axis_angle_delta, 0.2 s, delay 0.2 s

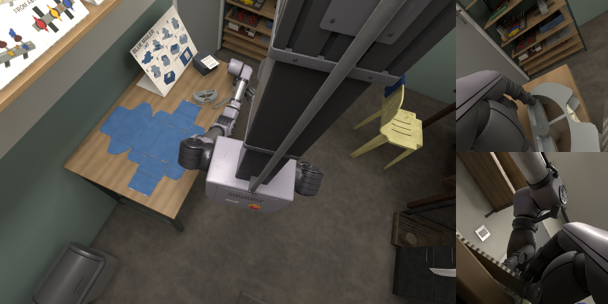R 649 77 838, 61 79 -7, -1 9 100, 0, tips 16 39 124, 21 53 125, 5 54 125, -11 54 121, -29 50 109. L 717 152 855, 1 0 -100, -100 -8 -1, 55, tips 16 0 124, 25 -98 127, 5 -43 74, -11 -40 66, -27 -37 60. Base. Camera -300 98 1940, 43 -1 -90, 20 -97 10

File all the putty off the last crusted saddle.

right position: -0.1 -0.1 0.0; rotation: 0.73 0.65 -0.21 0.3; thumb: 0.6 3.6 -2.0; index: -0.2 -1.9 -1.0; middle: 0.0 -1.4 -0.8; ring: 0.0 -0.4 -0.2; little: 0.0 0.0 0.0
left position: -0.5 -1.3 -0.5; rotation: 0.00 -0.10 1.00 12.4; gripper: 8.2; thumb: 0.1 1.8 -0.4; index: 0.2 -2.1 -1.0; middle: 0.0 0.0 0.0; ring: 0.0 0.0 0.0; little: 0.0 0.0 0.0
base: 0.0 0.0 0.0
